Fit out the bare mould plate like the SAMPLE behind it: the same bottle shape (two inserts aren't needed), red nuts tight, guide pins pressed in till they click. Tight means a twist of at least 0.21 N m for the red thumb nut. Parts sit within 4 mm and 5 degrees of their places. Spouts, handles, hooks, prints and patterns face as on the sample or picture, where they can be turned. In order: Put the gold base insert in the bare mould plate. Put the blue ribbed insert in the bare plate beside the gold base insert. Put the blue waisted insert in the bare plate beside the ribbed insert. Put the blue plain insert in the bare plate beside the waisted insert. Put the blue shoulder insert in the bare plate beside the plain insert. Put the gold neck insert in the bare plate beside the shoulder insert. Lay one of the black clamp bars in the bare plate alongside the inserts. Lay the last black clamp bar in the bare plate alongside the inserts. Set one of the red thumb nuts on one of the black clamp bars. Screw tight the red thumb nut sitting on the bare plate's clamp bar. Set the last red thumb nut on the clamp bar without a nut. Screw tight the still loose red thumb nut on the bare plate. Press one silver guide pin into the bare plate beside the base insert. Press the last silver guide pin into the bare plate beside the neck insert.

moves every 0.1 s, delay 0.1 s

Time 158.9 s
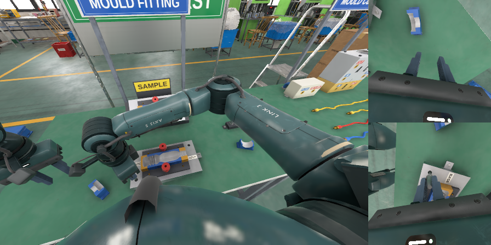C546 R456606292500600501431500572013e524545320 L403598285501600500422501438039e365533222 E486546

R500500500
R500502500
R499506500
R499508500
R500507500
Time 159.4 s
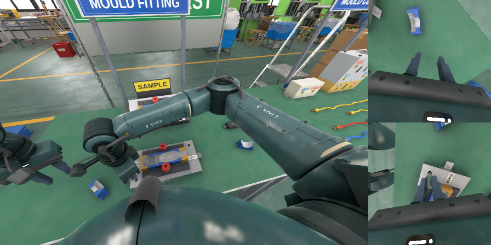C546 R456607292501600501431500572013e524546320 L403598285501600500422501438039e365533222 E486546

R500506500
R500505501
R500504500
R500504500
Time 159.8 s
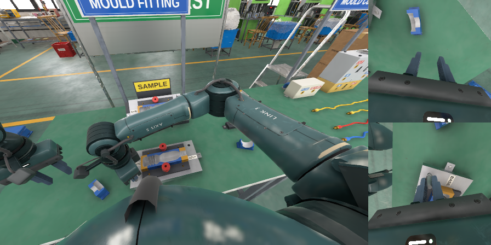C546 R456610292501600501431500572013e524548320 L403598285501600500422501438039e365533222 E486546

R500504500
hold
hold
R500505501
R500507501
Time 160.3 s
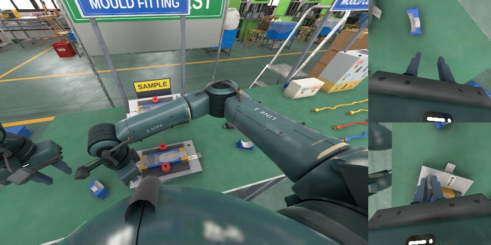C546 R456610292500600501431500572013e524548320 L403598286501600500422501438039e365533222 E486546

R500510501
R500511501
R500514501
R500517501
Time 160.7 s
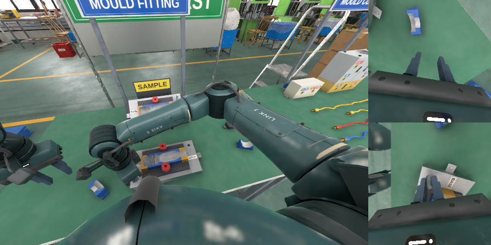C546 R456612293501600501431500572013e523549320 L403598286501600500422501438039e365533222 E486546

hold
R500513501
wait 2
R500509501
R500505501
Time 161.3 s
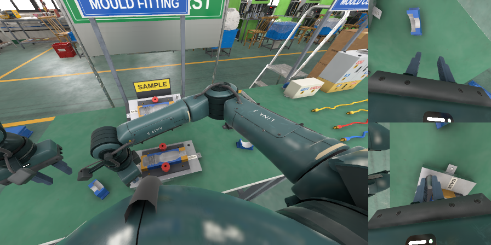C546 R455613293500600501431500572013e523550320 L403598286501600500422501438039e364533222 E486546

R500502501
R500499501
R500498501
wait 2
R500500500
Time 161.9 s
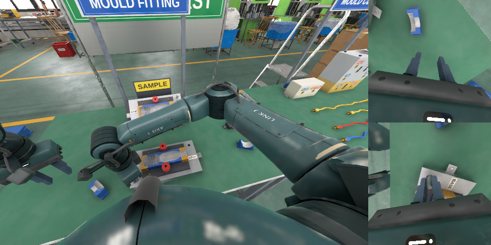C546 R456613292501600501431500572013e524549319 L403598286501600500422501438039e365533222 E486546

hold
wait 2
R500500500500500500514
hold
hold
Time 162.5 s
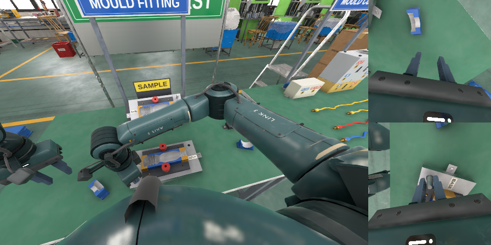C546 R456613292501600501431500572027e524549319 L403598285501600500422501438039e365533222 E486546

hold
R500496500
R500486500
R505475504500500499511
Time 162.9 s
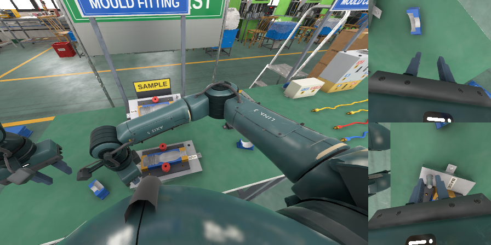C546 R456610292500600501431500572027e524548320 L403598285501600500422501438039e365533222 E486546

R515469510500498499500
R527471518500493500500
R540484526500488500500
R548496532500483500500
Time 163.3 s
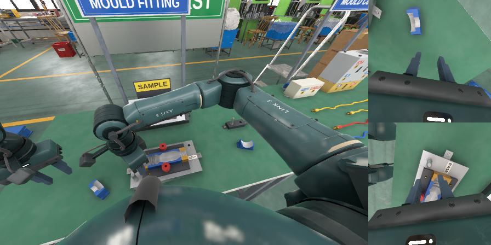C546 R467599300501600501424500565038e536542324 L403598286501600500422501438039e365533222 E486546

R551501534500480500500
R551501534500479500500
R551502534500477500500
R551502534500476500500
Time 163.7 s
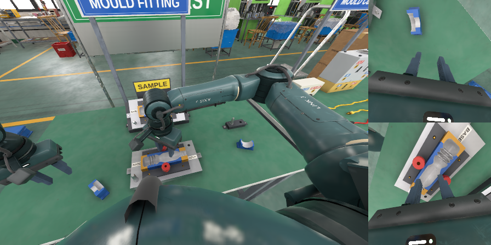C546 R489600314500600501408500539038e562541326 L403598285501600500422501438039e365533222 E486546

R551502534500475500500
R551501534500475499500
R550501534501474499500
R550502534501474500500
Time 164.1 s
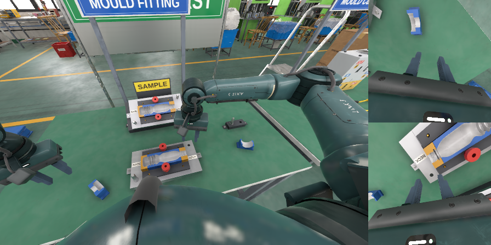C546 R512600329500600500400500502038e585541319 L403598285501600500422501438039e365533221 E486546

R551502535501474500500
R551501535500474500500
R550501534500475499500e528496481
R551502534501476499500e524496482
